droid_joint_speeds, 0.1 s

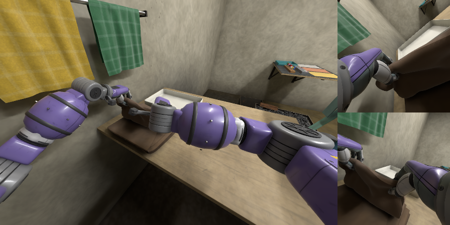R joints 110 13 -84 99 15 -77 103, 620 114 131, 44 35 -83, 90 -16 41, 3, tips 16 33 125, 22 52 126, 4 51 126, -13 49 123. L joints 85 45 -33 89 47 -57 4, 699 280 130, 39 4 -92, -88 31 -36, 3, tips 19 -40 123, 25 -58 126, 5 -57 126, -12 -51 123. Torso joints 328. Base. Head 6 34. Camera 201 9 427, 82 8 -57, 10 -100 0

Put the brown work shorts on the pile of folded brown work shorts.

[-0.10, -0.07, -0.14, 0.09, -0.23, -0.14, 0.06, 1.00, 0.000, 0.000, 0.000, 0.000, 0.000, 0.000, 0.000, 0.000, 0.000, 0.000, 0.000, 0.000, -0.30, 0.16, 0.08, 0.23, -0.03, 0.18, 0.11, 1.00, 0.000, 0.000, 0.000, 0.000, 0.000, 0.000, 0.000, 0.000, 0.000, 0.000, 0.000, 0.000, 0.000, 0.000, 0.000, 0.00, 0.00, 0.00]
